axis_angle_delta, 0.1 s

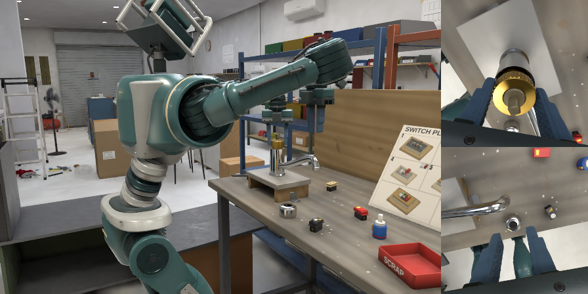R 444 -213 1080, -1 -1 -100, -10 -100 1, 30. L 487 22 999, 0 0 -100, 74 -67 0, 49. Base. Camera -336 -986 1232, 49 85 -19, 87 -50 -3

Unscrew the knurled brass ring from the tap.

right position: 0.0 0.0 0.0
left position: -0.1 0.0 0.1; rotation: -0.02 0.00 1.00 28.5; gripper: 4.0
base: 0.0 0.0 0.0
